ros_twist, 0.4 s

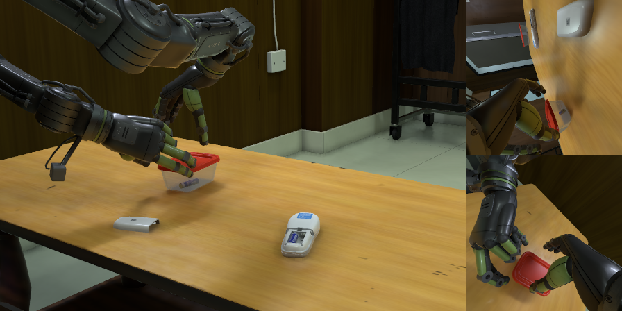R 517 -183 103, 0 0 -100, -18 98 0, 83, tips 15 1 126, 21 98 126, 4 101 125, -12 104 122, -28 103 103. L 460 -195 60, 81 13 -56, -16 99 0, 84, tips 15 3 124, 23 -96 126, 6 -97 125, -10 -40 66, -21 -39 60. Camera -466 -1158 430, 73 63 -26, 65 -76 -3

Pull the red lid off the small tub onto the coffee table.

right_twist: {linear: {x: 0.000, y: -0.009, z: -0.115}, angular: {x: 0.01, y: -0.01, z: -0.02}}
right_gripper: {position: 0.096}
right_thumb: {thumb_x: 0.000, thumb_y: 0.000, thumb_z: 0.000}
right_index: {index_x: 0.000, index_y: 0.000, index_z: 0.000}
right_middle: {middle_x: 0.000, middle_y: 0.000, middle_z: 0.000}
right_ring: {ring_x: 0.000, ring_y: 0.000, ring_z: 0.000}
right_little: {little_x: 0.000, little_y: 0.000, little_z: 0.000}
left_twist: {linear: {x: 0.073, y: 0.011, z: -0.061}, angular: {x: 0.00, y: 0.00, z: 0.00}}
left_gripper: {position: 0.084}
left_thumb: {thumb_x: 0.000, thumb_y: 0.000, thumb_z: 0.000}
left_index: {index_x: 0.000, index_y: 0.000, index_z: 0.000}
left_middle: {middle_x: 0.000, middle_y: 0.000, middle_z: 0.000}
left_ring: {ring_x: 0.000, ring_y: 0.000, ring_z: 0.000}
left_little: {little_x: 0.000, little_y: 0.000, little_z: 0.000}
